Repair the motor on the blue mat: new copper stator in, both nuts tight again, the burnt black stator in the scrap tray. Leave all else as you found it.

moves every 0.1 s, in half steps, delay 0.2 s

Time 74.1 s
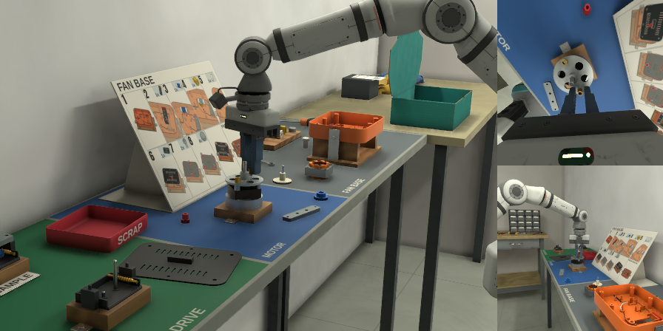C515 R505604621500600500434500575016e595522617

R500500500502498501485
hold
R501498498500500500500
hold
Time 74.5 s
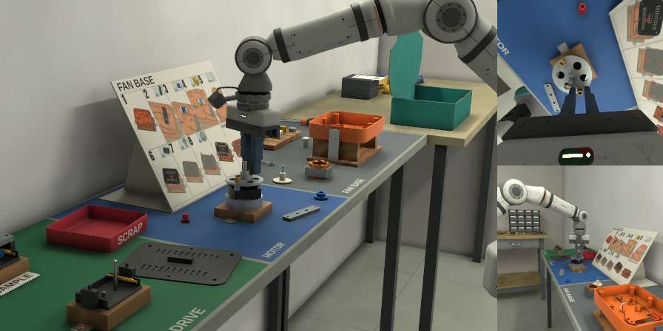C515 R505604622500600500434500575013e595522617

hold
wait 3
R500500500500454500500
R500500500500406500500
R500500500498386499500
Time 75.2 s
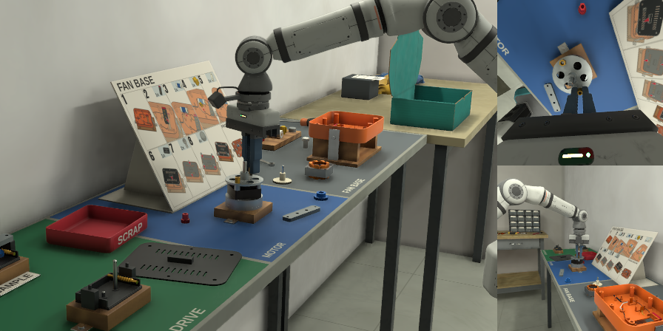C515 R505604622500600500432500573009e595522617

R501500498498386499500
R501500498500386500500
R501500498500384500500
R501500498498384499500
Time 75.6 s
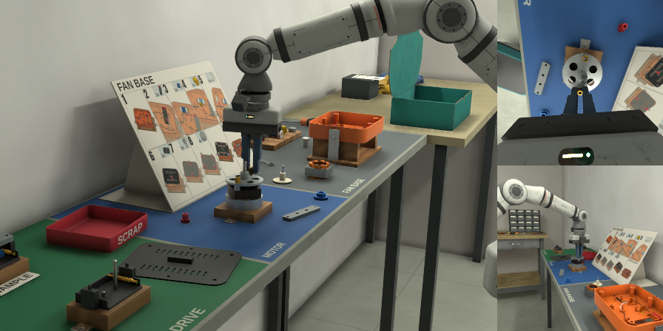C515 R504604622500600500400500501009e595522617

R501500498498384499500
R501500498500384500500
R501500498500384500500
R502500501501386498500
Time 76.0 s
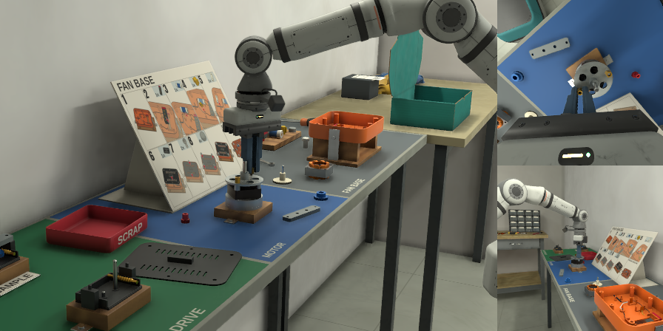C515 R504604621500600500433500426009e595522617

R502500501500386500500
R503500499500384500500
R502500501500384500500
R502498501501384498500
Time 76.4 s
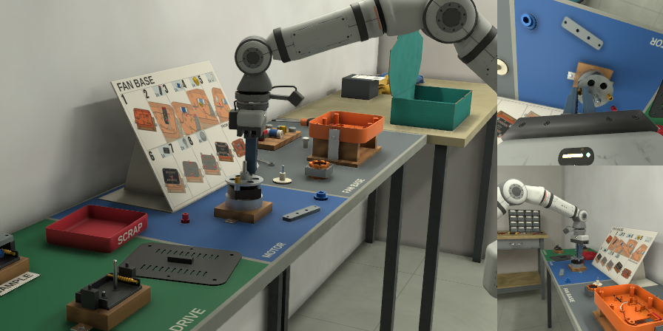C515 R504604621499600500520500402009e595522617

R502498501501386498500
R502498501500386500500
R502498501500384500500
R502496501500384500500
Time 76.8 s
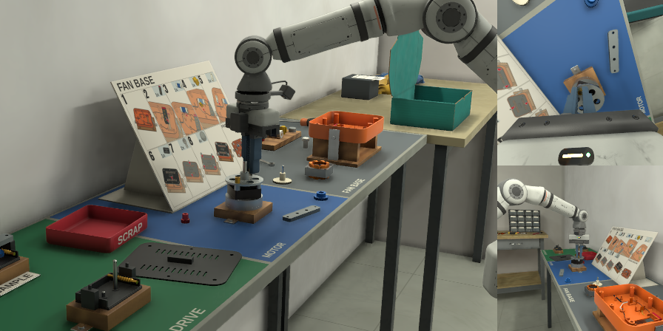C515 R504604621500600500580500440009e595522617

R502496501500384500500
R500496500500384500500
R500498500500384500500
R500498500500386500500
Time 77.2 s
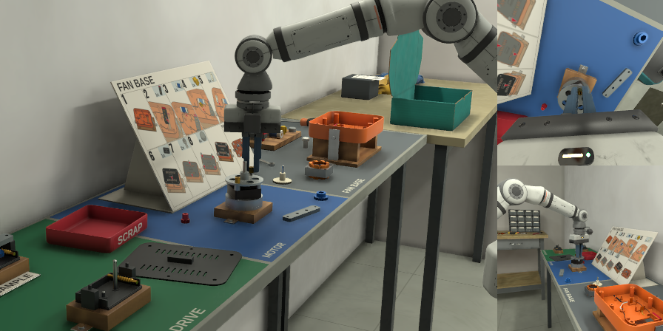C515 R505603621500600500598500520009e595522617

R500498500500390500500
R500496500500408500500
R500498500500432500500
R500498500499462502500
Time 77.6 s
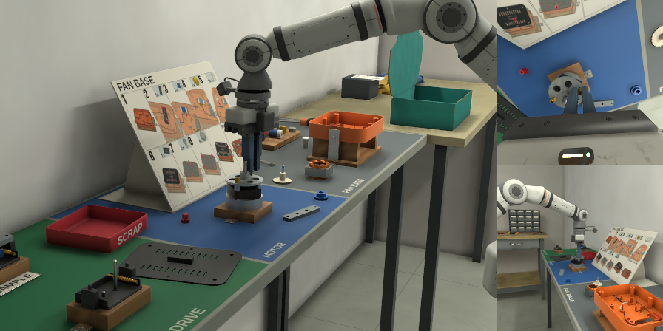C515 R504603621500600500553500585009e595522617

hold
hold
hold
R500478500501502498500
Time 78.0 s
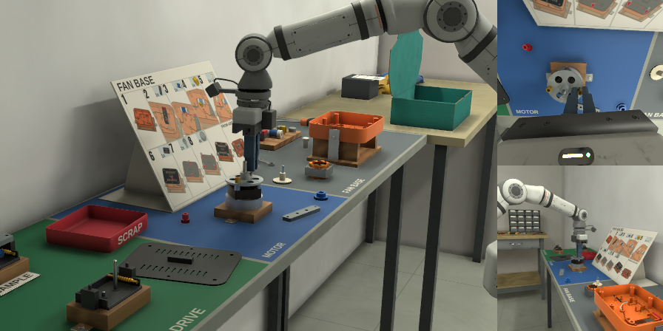C515 R504602621500600500532500595009e595522617

R502452501500504500500
R504432498500516500500
R505426496500528500500
R504436489500534500500
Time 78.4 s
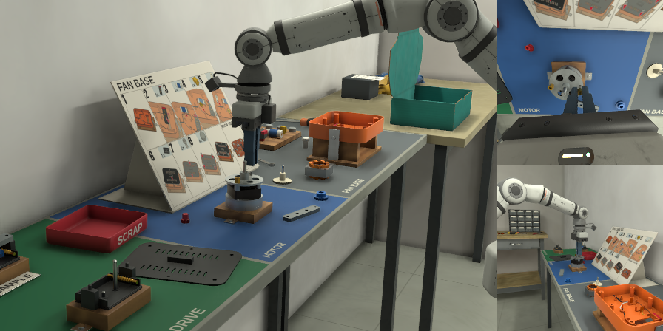C515 R505596621500600500534500594009e597520617

R507456483500536500500
R512482475500536500500
R517502466500538500500
R523530456500538500500
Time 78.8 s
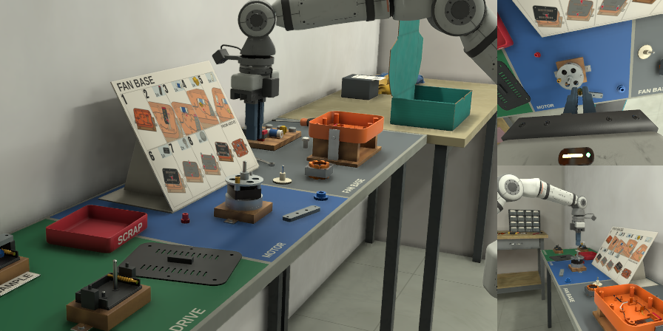C515 R506585619500600500557500582009e599518615

R527554444500536500500
R528570438500536500500
R529576436500536500500
R531580437498536499500
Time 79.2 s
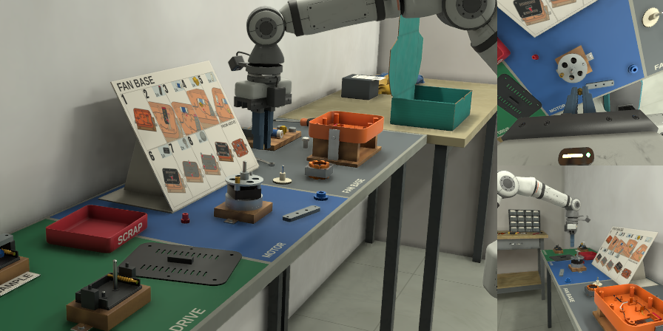C515 R511592609500600500577500564009e603515610

R531578437498534499500
R528574442500530500500
R523568451500524500500
R516560468500514500500
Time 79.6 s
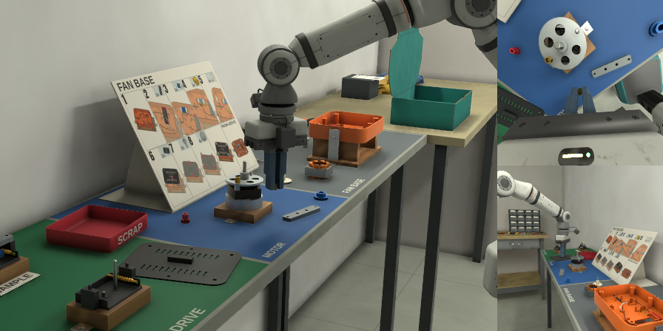C515 R517609595500600500590500543009e603515605

R507552483500506500500
R502538497
R500524500500500500512
R500510500
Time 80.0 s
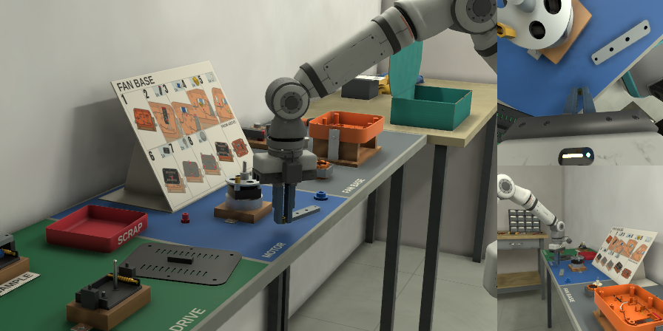C515 R520622589500600500594500534009e600518602

R500504500
hold
hold
hold
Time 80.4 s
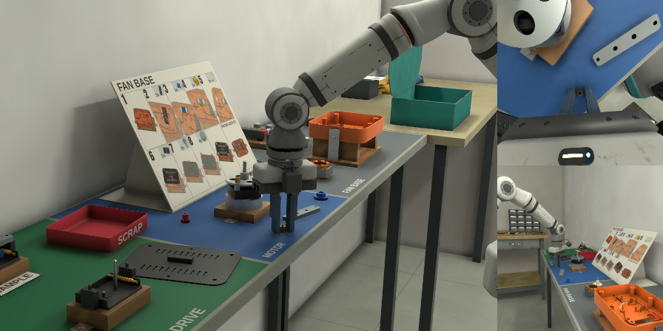C515 R520624589500600500594500534021e600518602

R499476502500504500500
R499452502500508500500
R496444502500520500500
R495452504500532500500
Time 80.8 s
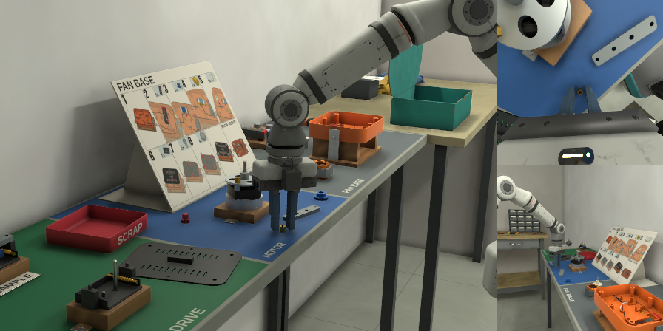C515 R520619590500600500595500532021e601517602

R491460508500536500500
R490462510500538500500
R487468511500538500500
R484470512500538500500
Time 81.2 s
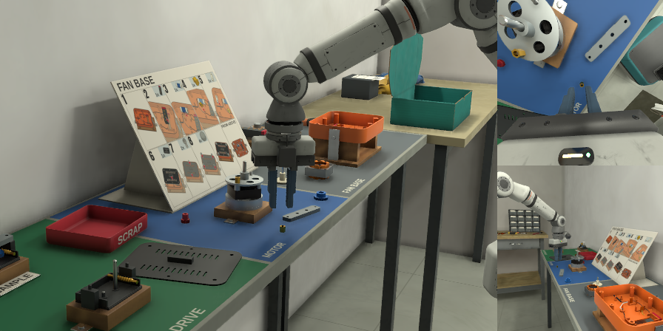C515 R518610591500600500600500507021e603515604

R483474513500538500500
R479478516500538500500
R476480518500538500500
R475482520500538500500
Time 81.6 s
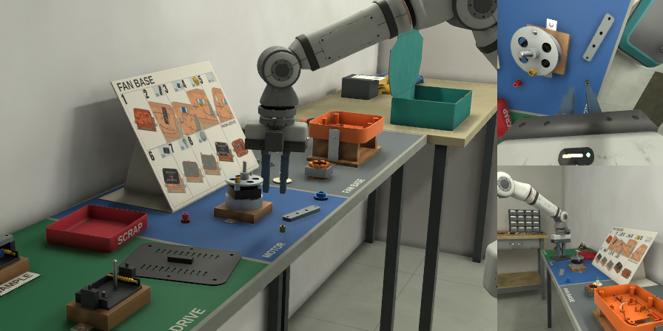C515 R514604594500600500598500479021e602516605

R474484522500538500500
R473486524500538500500
R470488524500538500500
R469488526500538500500
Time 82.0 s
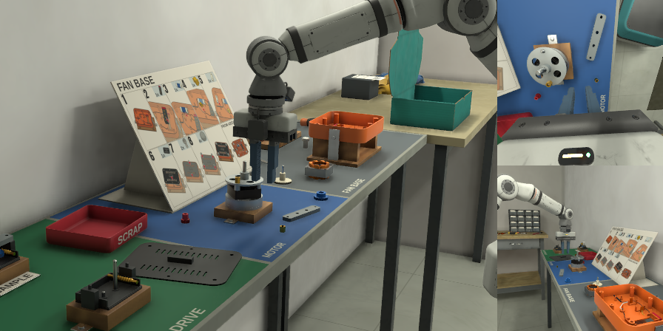C515 R509601599500600500588500453021e599519607

R469490526500538500500
R467492525500538500500
R471496523500536500500
R475502520500534500500
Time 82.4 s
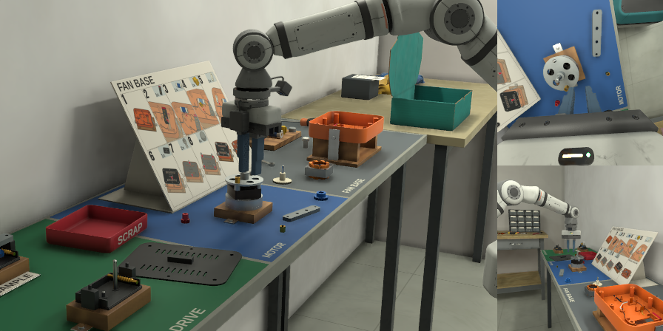C515 R502599604500600500572500430021e594524609

R483512513500524500500
R491522508500514500500
R496528502502506501500
R499528502
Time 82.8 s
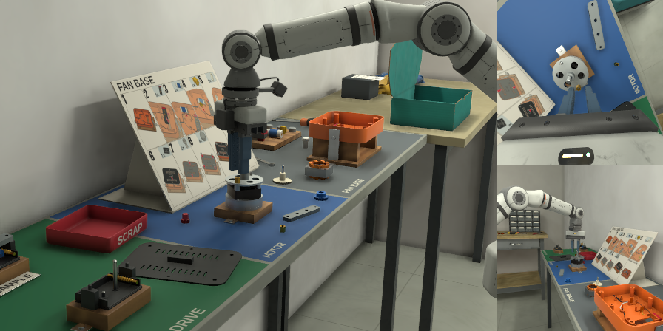C515 R498601607500600500558499418021e590528611

R500518500500500500500
hold
hold
R501498498500500500480
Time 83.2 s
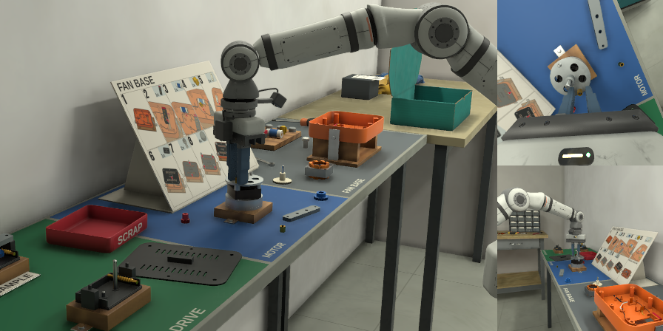C515 R498605607500600500557500418021e589529611

hold
R500500500
hold
hold
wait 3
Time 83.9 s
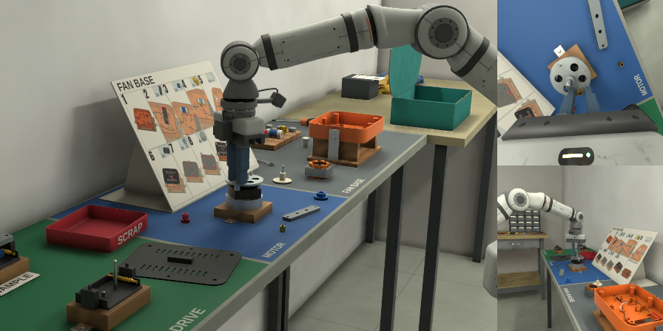C515 R498605607500600500557500418010e589529610

hold
hold
R500500500500454500500
R500500500500408500500
R500500500500388500500
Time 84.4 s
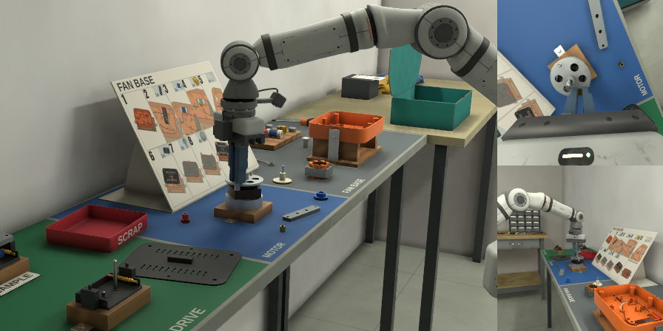C515 R498605607500600500566500425009e589529610

R501500498500386500500
R501500498500384500500
R501500498500384500500
R501500498500386500500
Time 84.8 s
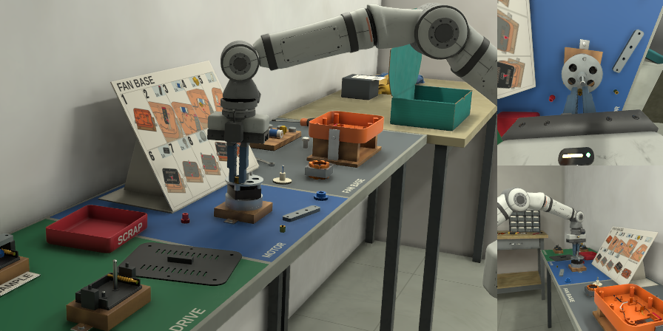C515 R498605607500600500600500498009e589529610

R501500498498386499500
R501500498498386499500
R501498498498390499500
R503500499498408499500
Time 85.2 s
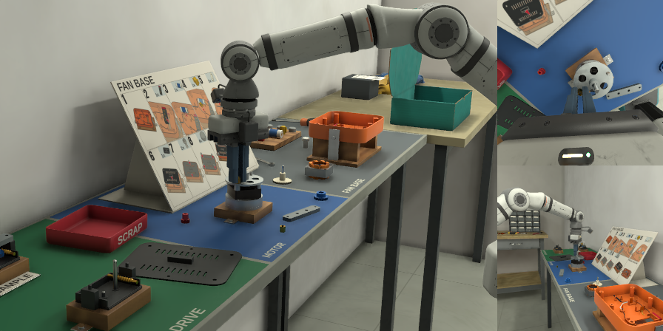C515 R498605607500600500569500572009e589529610

R503500499498432499510
R503500499498464499507
R503500499498488499500
R500498500500498500500
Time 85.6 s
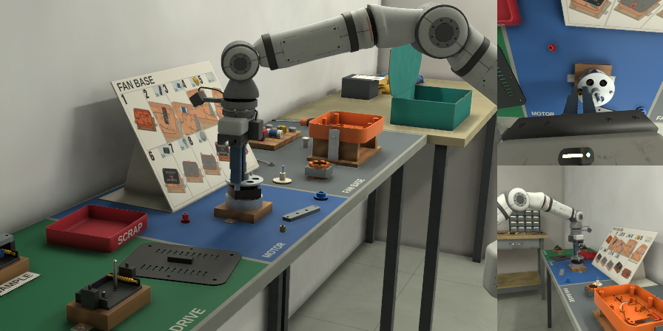C515 R498605607500600500525500597015e590529610

R499498502500508500500
R500498500500546500500
R500500500500590500500
R500500500500612500500
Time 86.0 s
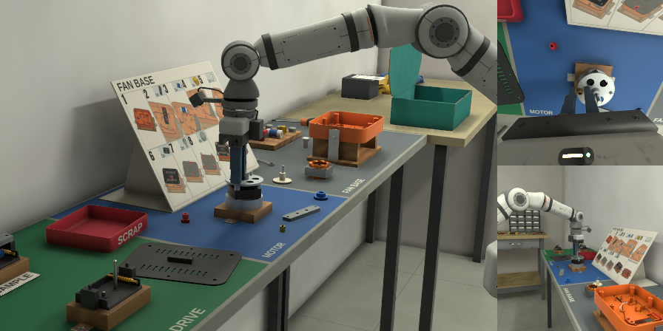C515 R498605607500600500537500593016e590529610

R500500500500614500500
R500500500500614500500
R500500500500616500500
R500498500500616500500
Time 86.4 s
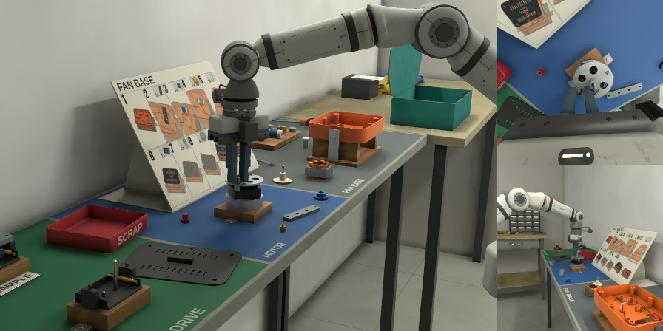C515 R498605607500600500596500527016e590529610

R500498500500616500500
R500500500500616500500
R500500500500614500500
R500500500501614498500
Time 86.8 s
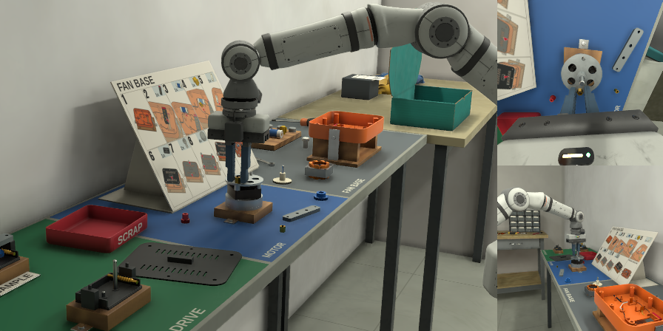C515 R498605607499600500589500455016e590529610

R500498500500616500500
R501500498500616500500
R503500499500616500500
R500500500500616500500
